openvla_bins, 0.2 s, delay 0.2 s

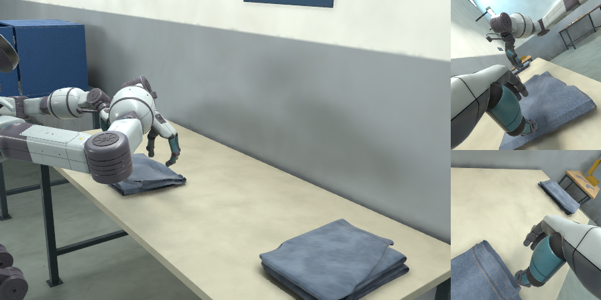R -231 23 1749, -16 90 40, 86 32 -39, 64, tips 21 16 153, 30 100 155, 6 101 154. L -462 -27 2040, 24 97 -7, -55 19 82, 61, tips 22 -18 153, 30 -99 155, 6 -99 154. Base. Camera 733, 3 -95 -32

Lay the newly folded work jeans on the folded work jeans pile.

122 136 137 131 141 139 128 128 129 128 128 128 128 128 128 128 126 132 132 130 128 129 112 128 127 128 128 128 128 128 127 128 128 128 128
